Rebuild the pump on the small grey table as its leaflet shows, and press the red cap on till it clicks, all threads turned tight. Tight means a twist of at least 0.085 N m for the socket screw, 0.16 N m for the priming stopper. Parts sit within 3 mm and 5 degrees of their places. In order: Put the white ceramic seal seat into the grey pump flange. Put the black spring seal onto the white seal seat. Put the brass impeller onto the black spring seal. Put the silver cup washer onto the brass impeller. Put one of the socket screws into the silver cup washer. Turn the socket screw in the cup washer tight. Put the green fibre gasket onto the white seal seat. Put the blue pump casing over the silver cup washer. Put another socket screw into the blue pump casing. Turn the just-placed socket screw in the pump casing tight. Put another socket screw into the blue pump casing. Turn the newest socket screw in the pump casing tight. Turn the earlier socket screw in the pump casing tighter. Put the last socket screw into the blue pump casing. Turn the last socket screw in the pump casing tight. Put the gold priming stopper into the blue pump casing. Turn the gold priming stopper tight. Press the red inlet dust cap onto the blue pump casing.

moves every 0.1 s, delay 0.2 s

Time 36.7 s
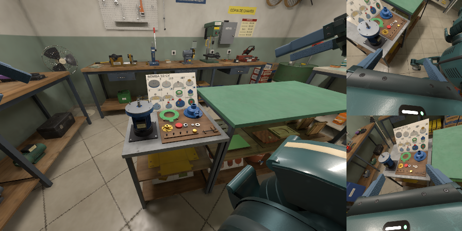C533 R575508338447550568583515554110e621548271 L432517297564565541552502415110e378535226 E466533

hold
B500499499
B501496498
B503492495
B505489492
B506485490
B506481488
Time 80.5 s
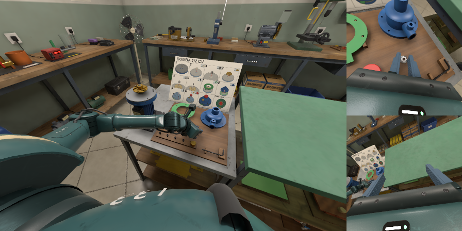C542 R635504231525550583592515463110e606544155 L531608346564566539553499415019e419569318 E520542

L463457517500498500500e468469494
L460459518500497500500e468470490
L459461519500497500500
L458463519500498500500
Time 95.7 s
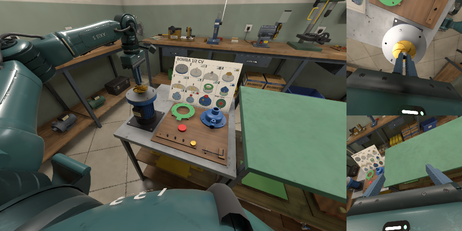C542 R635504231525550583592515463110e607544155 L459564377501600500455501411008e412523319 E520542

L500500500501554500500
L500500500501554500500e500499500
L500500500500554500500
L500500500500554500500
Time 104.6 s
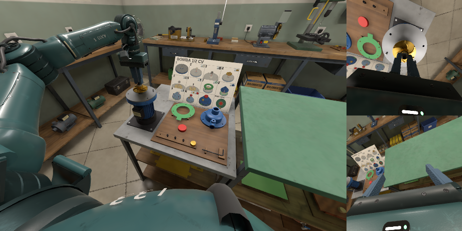C542 R635504231525550583592515463110e607544155 L459565377501600500400501506016e412525319 E520542

L500500500500447500500
L500499500500447500500
L500500500499446500500
L500500500499446500500
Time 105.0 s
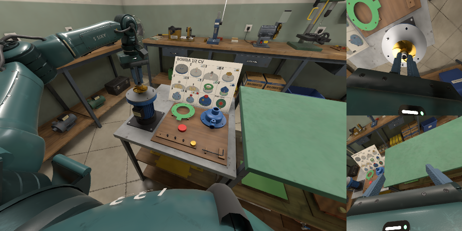C542 R635504231525550583592515463110e607544155 L459565377501600500420501440016e412524319 E520542

L501500500500446500500
L500500500500446500500e499495498
L500500500499446500500
L500500500499445500500
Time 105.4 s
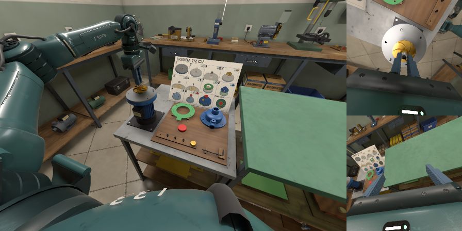C542 R634504231525550583592515463110e607544155 L459565377501600500500500400016e411523319 E520542

L500500500500446500500
L500500500500447500500
L500500500499447500500
L500500500499446500500e500496499
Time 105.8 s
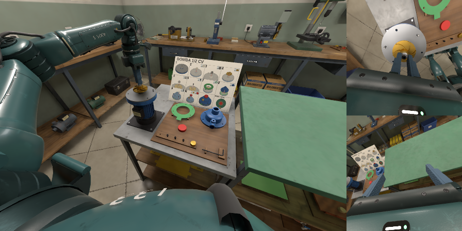C542 R635504231525550583592515463110e607544155 L459565377501600500567499425016e412522319 E520542

L500500500499447500500
L500500500500446500500
L500500500500446500500
L500499500499447500500
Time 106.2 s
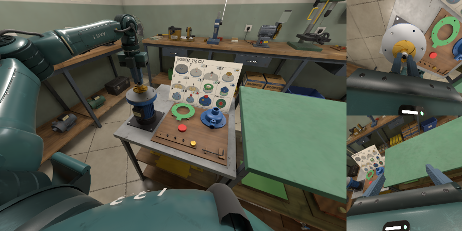C542 R635504231525550583592515463110e606544155 L459565377501600500600499497016e412521319 E520542

L500500500499446500500e501495499
L500500500499446500500
L500500499499446500500
L500500500499446500500
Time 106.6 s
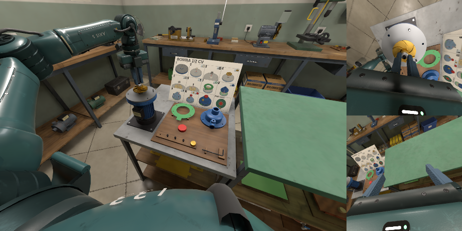C542 R634504231525550583592515463110e606544155 L459565377501600500563499578016e412520318 E520542

L500500500499446500500
L500500500500446500500
L500500500500450500484e500496499
L500500500499469500500
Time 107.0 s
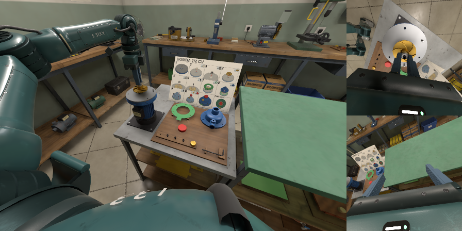C542 R635504231525550583592515463110e606544155 L459565377501600500486500599016e411519318 E520542

L500500500499490500500
hold
L500500500500504500500
L500500500500523500500
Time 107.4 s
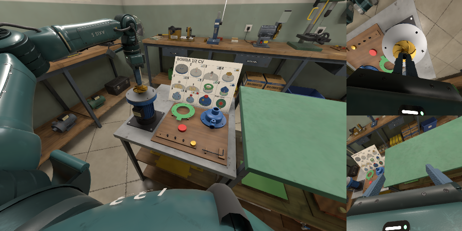C542 R634504231525550583592515463110e607544155 L459565377501600500450501587009e412518318 E520542

L500500500501543500500
L500500500501553500500
L500500500501554500500
L500500500501553500500e500500500
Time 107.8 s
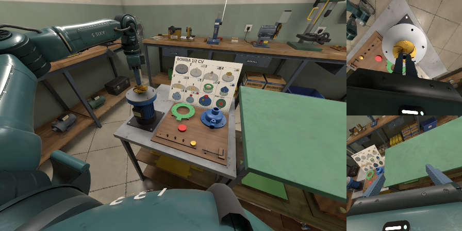C542 R635504231525550583592515463110e607544155 L459565377501600500492500600009e412519318 E520542

L500500500501553500500
L500500500501554500500
L500500500501553500500
L500500499501554500500
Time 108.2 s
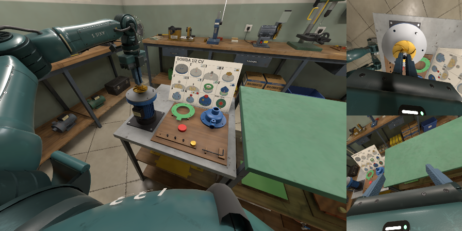C542 R634504231525550583592515463110e607544155 L459564377501600500567499574009e412520318 E520542

L500500499501555500500
L500500499500554500500e500500500
L500500499500553500500
L500500500500554500500
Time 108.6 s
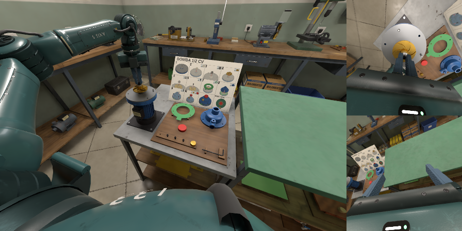C542 R635504231525550583592515463110e607544155 L459565377501600501600499501009e411521318 E520542

L500500500501554500500
L500500500501554500500
L500500499501553500500
L500500499500554500500e500500500
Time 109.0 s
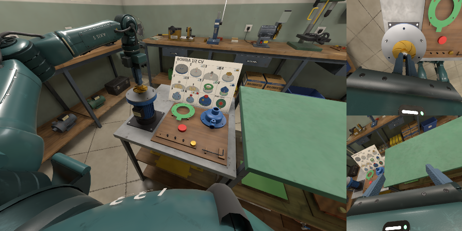C542 R634504231525550583592515463110e606544155 L459565377501600500569499428009e411523319 E520542

L500500500500554500500
L500500500500554500500
L500500500501553500500
L500500500501554500500
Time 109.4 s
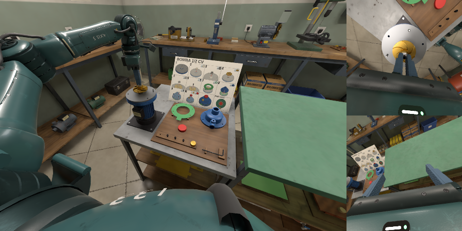C542 R635504231525550583592515463110e606544155 L459565377501600500494500400009e412523319 E520542

L500500500501554500500e500499500
L500500500501553500500
L500500500501554500500
L500500500500553500500
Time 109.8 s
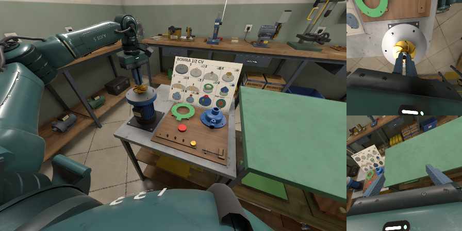C542 R634504231525550583592515463110e606544155 L459565377501600500430501428009e411524319 E520542

L500500500500554500500
L500500500501554500500
L500500500501550500500
L500500500500531500500
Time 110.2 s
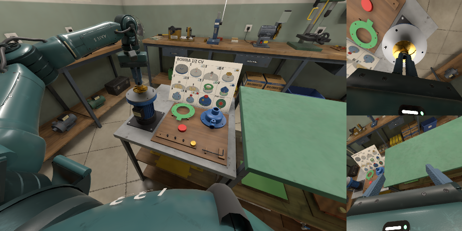C542 R635504231525550583592515463110e606544155 L459565377501600500401501512009e411525319 E520542

L500500500500511500500
hold
hold
L500500500500500500510
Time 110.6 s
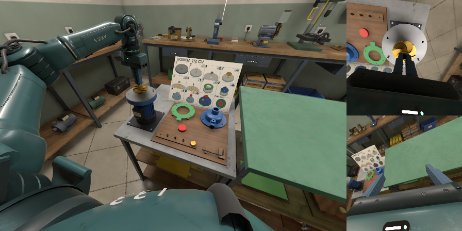C542 R635504231525550583592515463110e606544155 L459565377501600500413501549009e411526320 E520542

L500500500500500500507
hold
hold
L500500500500496500500e500496499
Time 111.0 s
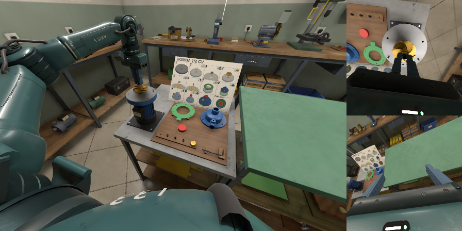C542 R634504231525550583592515463110e606544155 L459565377501600500413501549016e411526320 E520542

L500500500500477500500
L500499500499457500500
L500500500499448500500
L500500500500447500500
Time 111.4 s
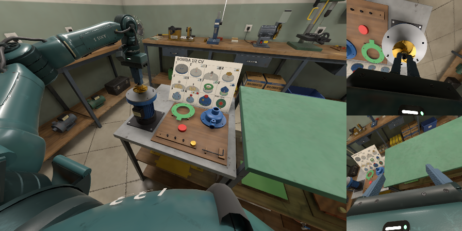C542 R634504231525550583592515463110e607544155 L459565377501600500406501535016e411524319 E520542

L500500500500446500500
L500500500499446500500e500496499
L500500500499446500500
L500500500500445500500
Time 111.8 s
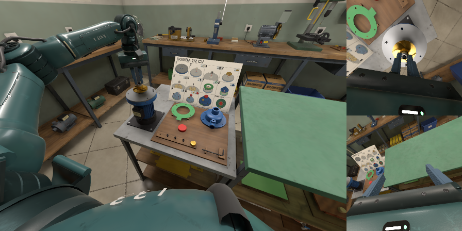C542 R635504231525550583592515463110e607544155 L459565377501600500414501448016e412524319 E520542

L501500500500446500500
L500499500499447499500
L500499500499446499500
L500500500499446500500e500496499
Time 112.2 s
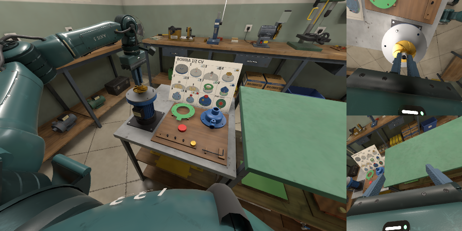C542 R635504231525550583592515463110e606544155 L459565377501600500470501405016e412524319 E520542

L500500500499446500500
L500500500500446500500
L500500500499447501500
L500500500499447500500
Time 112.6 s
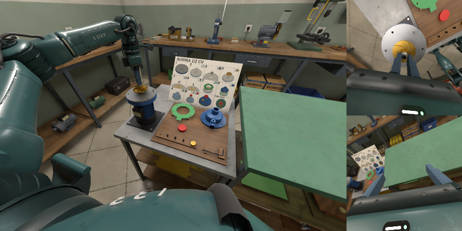C542 R635504231525550583592515463110e606544155 L459565377502600500550499413016e411523319 E520542

L500500500499446500500e500495498
L500500500499446500500
L500500500500446500500
L500500500500446500500
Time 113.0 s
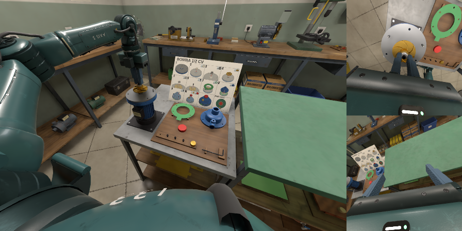C542 R634504231525550583592515463110e607544155 L459564377501600500599499487016e412521318 E520542

L500500500499446500500
L500500500499446500500
L500500500499446500500
L500500500499446500500e501494499
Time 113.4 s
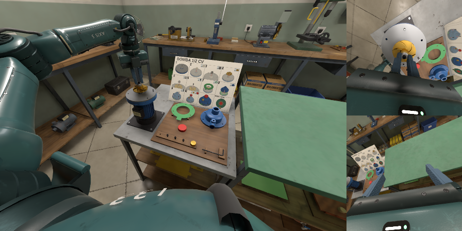C542 R635504231525550583592515463110e607544155 L459564377501600500577499563016e411520318 E520542

L500500500499446500500
L500499500499447500500
L500500500499446500500
L500500500499450500484
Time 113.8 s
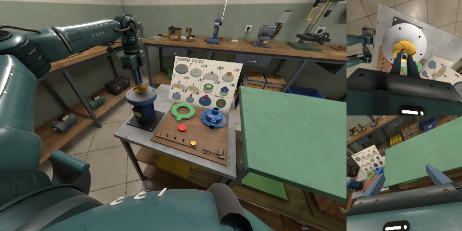C542 R635504231525550583592515463110e607544155 L459565377501600500517499599016e412519318 E520542

L500500499499468500500
hold
L500500500500499500500
L500500500500504500500
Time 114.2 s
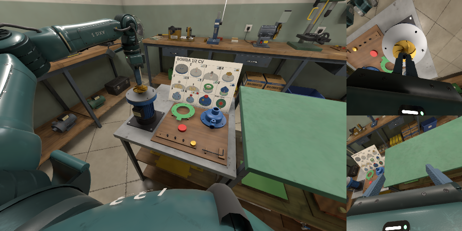C542 R634504231525550583592515463110e607544155 L459564377501600500451501587009e412518318 E520542

L500500500500523500500
L500500500501543500500
L500500500501552500500e500499500
L500500500501554500500
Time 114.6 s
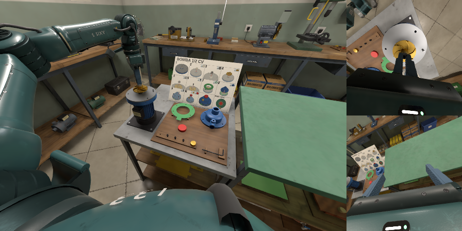C542 R635504231525550583592515463110e607544155 L459564377501600500472501596009e412519318 E520542

L500500500501554500500
L500500500501553500500
L500500500501554500500
L500500500501555500500
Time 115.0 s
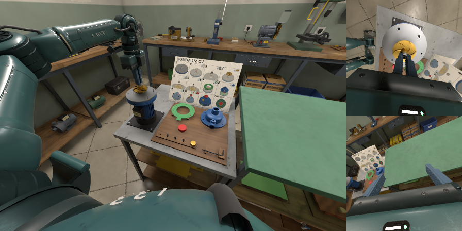C542 R635504231525550583592515463110e607544155 L459565377501600500550499586008e412520318 E520542

L500500500501554500500
L500500500501554500500
L500500500501554500500e500500500
L500500500501554500500
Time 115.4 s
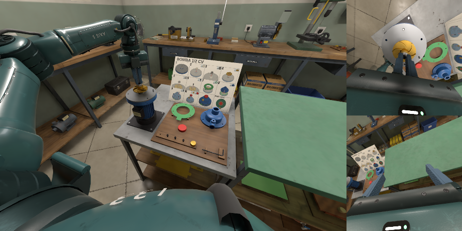C542 R634504231525550583592515463110e607544155 L459565377501600500595499532008e412521319 E520542

L500500500500553500500
L500500500500554500500
L500500500501554500500
L500500500501554499500
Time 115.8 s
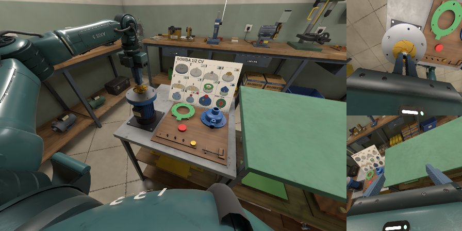C542 R634504231525550583592515463110e607544155 L459564377501600500588499452008e412522319 E520542

L500500500500554500500e500500500
L500500500500554500500
L500500500501553500500
L500500500501554500500
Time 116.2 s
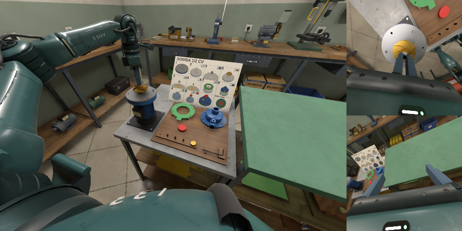C542 R635504231525550583592515463110e606544155 L459565377501600500515500401008e412523319 E520542

L500500500501554500500
L500500500500553500500e501498500
L500500499500554500500
L500500499501554500500
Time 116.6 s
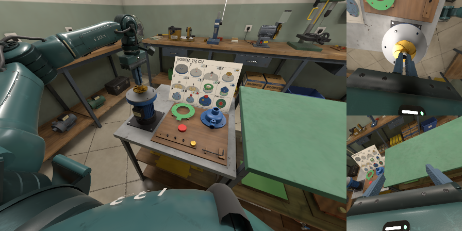C542 R634504231525550583592515463110e606544155 L459565377501600500438501421008e412524319 E520542

L500500499501554500500
L500500499500553500500
L500500499500554500500
L500500499500550500500
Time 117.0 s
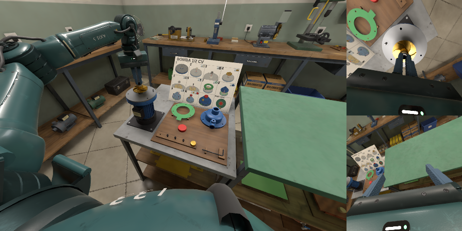C542 R635504231525550583592515463110e606544155 L459565377501600501400501492008e411525319 E520542

L500500499500531500500
L500500500500511500500
hold
hold
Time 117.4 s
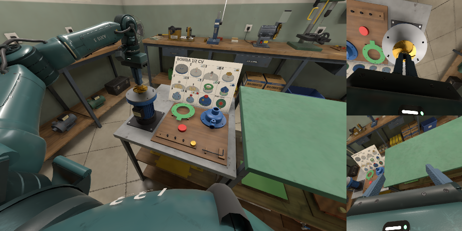C542 R635504231525550583592515463110e607544155 L459565377501600500412501548008e411525319 E520542

L500500499500500500510
L500500499500500500507
L500500500
hold
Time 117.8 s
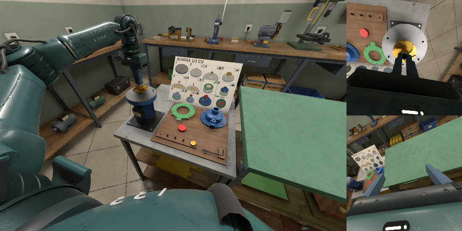C542 R634504231525550583592515463110e607544155 L459565377501600500413501548018e411525319 E520542

L500500500500496500500
L500500500500477500500e500495499
L500500500499457500500
L500499500499448500500
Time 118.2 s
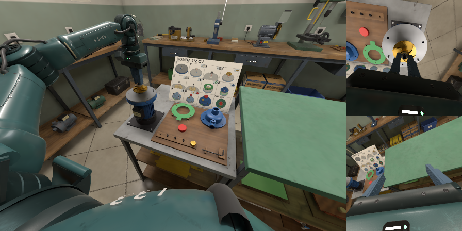C542 R634504231525550583592515463110e607544155 L459565377501600500406501535015e411525319 E520542

L500500500499446500500
L500500500500446500500
L500500500500447500500
L500500500499446500500
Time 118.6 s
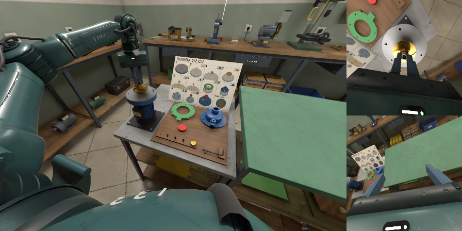C542 R635504231525550583592515463110e607544155 L459565377501600500410501457015e411524319 E520542

L500500500499446500500e500496499
L500500500499446500500
L500500500500447500500
L500500500500446500500
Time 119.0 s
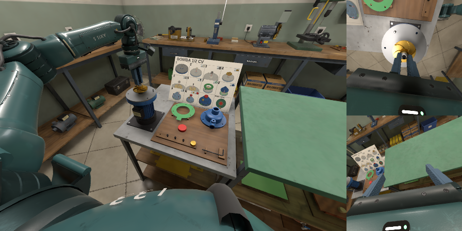C542 R635504231525550583592515463110e607544155 L459565377501600500470500405015e411523319 E520542

L500500500499446500500
L500500500499446500500
L500500500499446500500e500496499
L500500500500446500500
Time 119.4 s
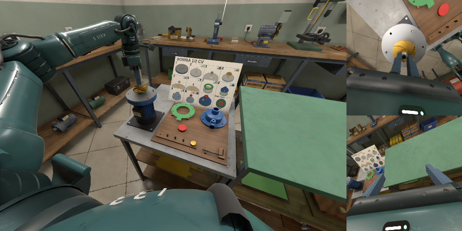C542 R634504231525550583592515463110e607544155 L459565377501600500549499413015e412523319 E520542

L500500500500447500500
L500500500499446500500
L500499500499446500500
L500499500500446500500e500495499
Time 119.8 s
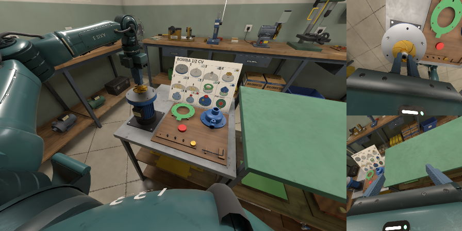C542 R634504231525550583592515463110e606544155 L459565377501600500597499477015e411522319 E520542

L500500500500447500500
L500500500499447500500
L500500500499446500500
L500500500499445500500
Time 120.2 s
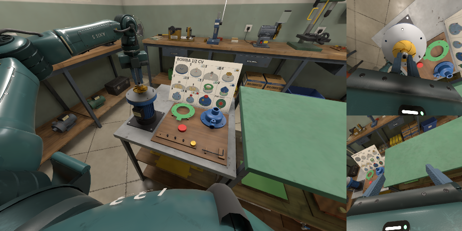C542 R635504231525550583592515463110e606544155 L459565377501600500589499546015e411521318 E520542

L500500500499446500500e501495499
L500500500499446500500
L501500500499446500500
L500500500500447500500
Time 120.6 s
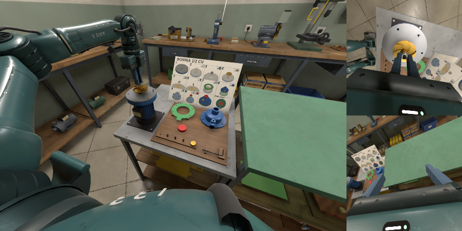C542 R634504231525550583592515463110e606544155 L459565377501600500516500599015e412519318 E520542

L500500500500450500484
L500500500499468500500
hold
hold
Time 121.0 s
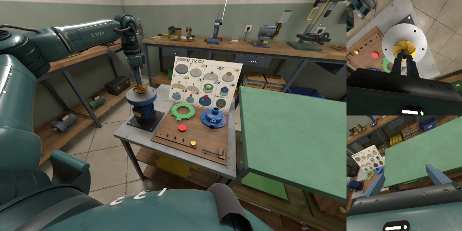C542 R635504231525550583592515463110e607544155 L459565377501600500451500587009e412519318 E520542

hold
hold
L500500500500519500500
L500500500501537500500
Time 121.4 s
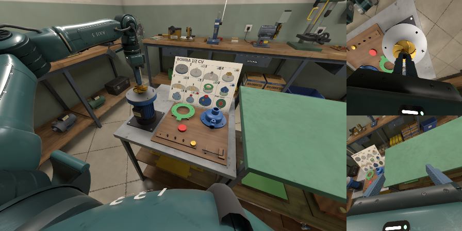C542 R635504231525550583592515463110e607544155 L459565377501600500450501587009e412519318 E520542

L500500500501543500500e499500499
L500500500501544500500
L500500500500544500500
L500500500500544500500
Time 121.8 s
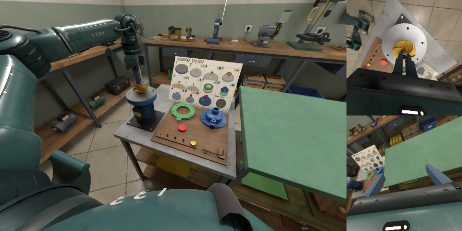C542 R634504231525550583592515463110e607544155 L459564377501600500509500600009e412519318 E520542

L500500500501543500500
L500500500501544500500
L500501500501543500500
L500501500501544500500e500498500
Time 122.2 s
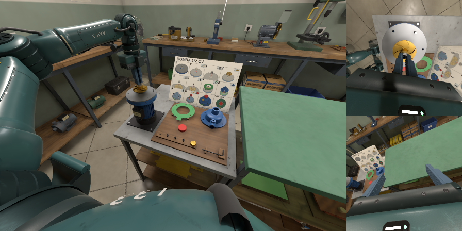C542 R635504231525550583592515463110e607544155 L459564377501600500562499578009e412520318 E520542

L500501500500544500500
L500501500500544500500
L500501500501544500500
L500501500501541500500
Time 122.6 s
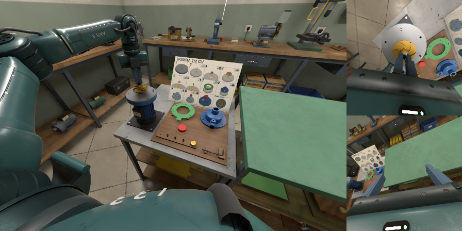C542 R635504231525550583592515463110e607544155 L459565377501600500599499514009e412521319 E520542

L500501500500532500500
L500500500500486500500
hold
hold
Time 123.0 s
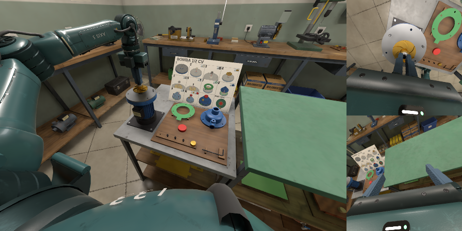C542 R634504231525550583592515463110e607544155 L459565377501600500599499487009e411521319 E520542

hold
hold
L500500500499511500500
L500500501499522500500
L500500501500526500500
